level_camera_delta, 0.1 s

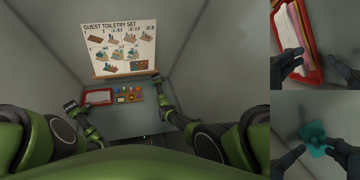R 233 859 584, 6 99 11, -38 12 -92, 36, tips 0 -27 145, 12 26 147, -12 27 147. L -416 817 262, 15 85 51, -24 53 -82, 43, tips 0 31 146, 12 -29 146, -12 -30 147. Base. Head 0 60. Camera 1711, 0 87 50, 100 0 0

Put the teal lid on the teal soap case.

R500501501498485497498t500502500i500498500m500498499 L500500500500500500501t500500500i500500500m500499500 B500500500 E501500
